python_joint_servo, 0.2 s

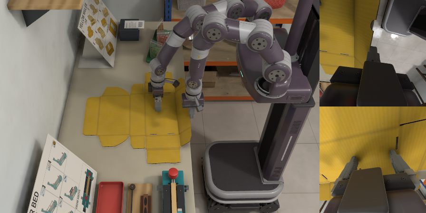R joints -22 69 14 64 0 33 22, 514 -3 15, 1 0 -100, 2 -100 0, 94. L joints -12 35 38 103 0 6 -75, 360 125 56, -2 0 -100, -100 -5 2, 0. Torso joints 776. Base. Camera 532 1272 1344, -2 -68 -73, -100 2 0
right.servo_j([-0.389, 1.196, 0.241, 1.115, -0.005, 0.580, 0.376])
right.gripper.move(0.094)
left.servo_j([-0.212, 0.603, 0.658, 1.792, -0.001, 0.105, -1.310])
left.gripper.move(0.000)
torso.move(0.776)
base.move(0.000, 0.000, 0.000)

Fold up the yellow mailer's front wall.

right.servo_j([-0.386, 1.212, 0.246, 1.109, 0.006, 0.567, 0.357])
left.servo_j([-0.195, 0.605, 0.615, 1.750, 0.008, 0.176, -1.334])
